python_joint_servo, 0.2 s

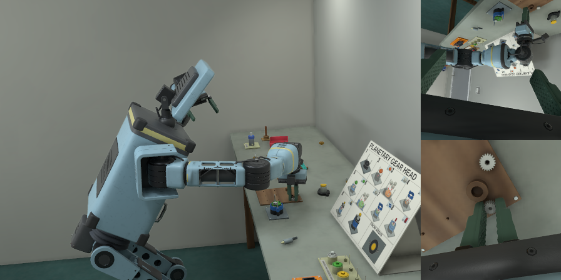R joints 118 23 -89 73 -93 87 -9, 613 -131 818, 0 2 -100, 86 -51 0, 14. L joints 117 58 -26 136 119 -81 13, 325 152 1154, 29 -73 -62, 95 29 12, 110. Torso joints 328. Base. Camera -54 -1865 1645, 18 94 -29, 97 -21 -8
right.servo_j([2.061, 0.398, -1.554, 1.282, -1.626, 1.525, -0.157])
right.gripper.move(0.014)
left.servo_j([2.043, 1.016, -0.445, 2.381, 2.069, -1.417, 0.220])
left.gripper.move(0.110)
torso.move(0.328)
base.move(0.000, 0.000, 0.000)

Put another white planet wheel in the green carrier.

right.gripper.move(0.000)
